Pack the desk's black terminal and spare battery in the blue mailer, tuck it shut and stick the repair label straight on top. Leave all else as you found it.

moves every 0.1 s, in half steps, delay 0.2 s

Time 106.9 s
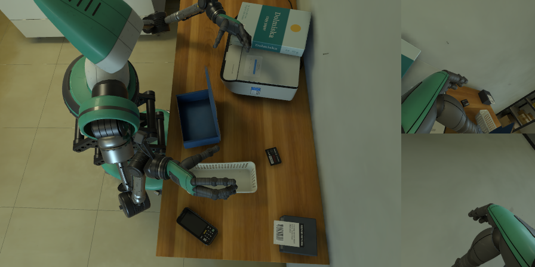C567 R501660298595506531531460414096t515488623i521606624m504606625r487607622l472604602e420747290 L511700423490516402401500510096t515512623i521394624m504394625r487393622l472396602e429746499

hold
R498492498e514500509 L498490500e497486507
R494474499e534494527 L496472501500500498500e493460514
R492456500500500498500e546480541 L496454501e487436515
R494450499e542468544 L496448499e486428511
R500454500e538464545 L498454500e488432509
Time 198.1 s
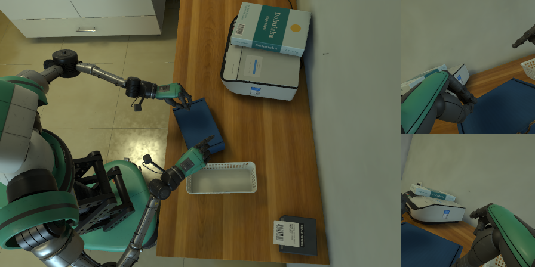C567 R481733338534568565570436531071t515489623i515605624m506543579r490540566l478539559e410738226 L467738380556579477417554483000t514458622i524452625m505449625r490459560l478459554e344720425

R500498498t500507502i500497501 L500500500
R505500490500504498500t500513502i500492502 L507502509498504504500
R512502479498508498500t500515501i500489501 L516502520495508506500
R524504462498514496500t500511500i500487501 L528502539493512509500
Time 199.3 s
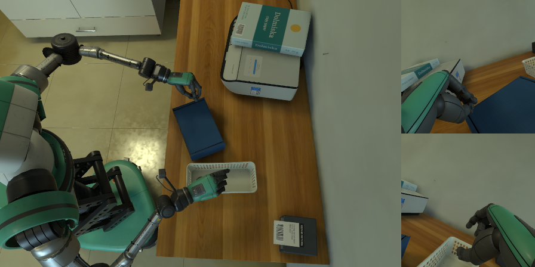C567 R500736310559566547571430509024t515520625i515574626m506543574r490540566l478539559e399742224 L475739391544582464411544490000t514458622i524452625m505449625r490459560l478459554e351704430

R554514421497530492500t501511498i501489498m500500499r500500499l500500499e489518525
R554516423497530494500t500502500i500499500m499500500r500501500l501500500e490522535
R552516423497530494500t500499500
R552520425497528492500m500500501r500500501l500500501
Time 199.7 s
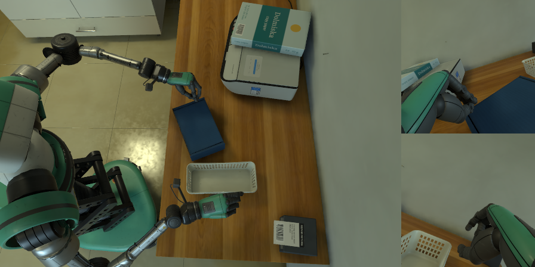C567 R512738292571563532567426495014t515526624i516566625m506543574r490540565l478539559e395746228 L475739391544582464411544490000t514458622i524452625m505449625r490459560l478459554e351704430

R552522427497528492500
R549522433497528494500
R542520440497524494500
R530514459499518494500
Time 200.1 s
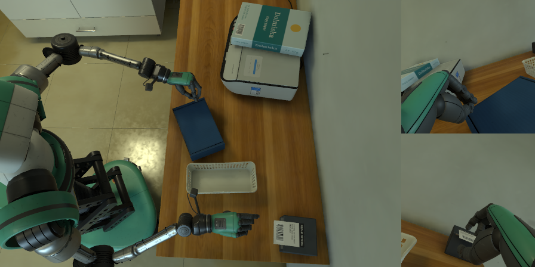C567 R524743276579559515561423483020t515522624i515571626m506543574r490540566l478539560e394751239 L475739391544582464411544490000t514458622i524452625m505449625r490459560l478459554e351704430

R519510476498510496500e507504527
R507504489
R503498494500502500500 Li501497500
R500498500
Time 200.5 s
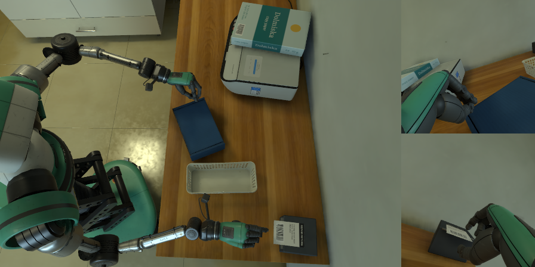C567 R530746267582557505556420478020t515522624i515572626m506543574r490540566l478539560e396753248 L475739391544582464411544490000t514458622i524452625m505449625r490459560l478459554e351704430

Lm500502499
R500500500
R510504499
R520510500t500503500i500496500
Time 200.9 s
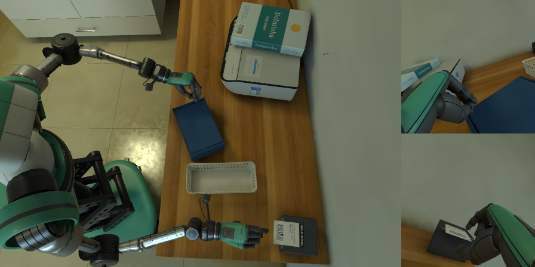C567 R530746267582557505556420478020t515522624i515572626m506543574r490540566l478539560e396753249 L475739391544582464411544490000t514458622i524452625m505449625r490459560l478459554e351704430

R532514499i500496499r500500499l501500499
R541516496500502500500t501508499i501491498m500500498r500500498l501500498
R541512496t500501500i500498500m500501500r500500499l501500500
R534506498t500504499i500495499m500500499l500501500
